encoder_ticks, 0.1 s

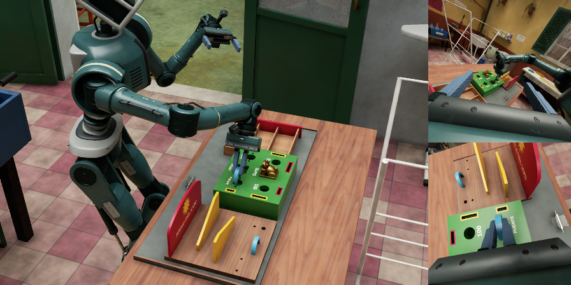R joints 89 29 -106 82 -100 105 159, 488 -253 937, -15 -53 -84, -96 27 0, 12. L joints 16 28 23 119 -73 85 -24, 411 221 1160, 34 -94 -7, -91 -35 23, 110. Torso joints 428. Base. Camera 523 -1678 2034, -7 82 -57, 100 8 0
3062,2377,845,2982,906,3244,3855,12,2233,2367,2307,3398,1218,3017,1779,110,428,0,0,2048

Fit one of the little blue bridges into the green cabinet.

3055,2376,842,2979,902,3238,3855,7,2233,2367,2307,3398,1218,3017,1779,110,428,0,0,2048
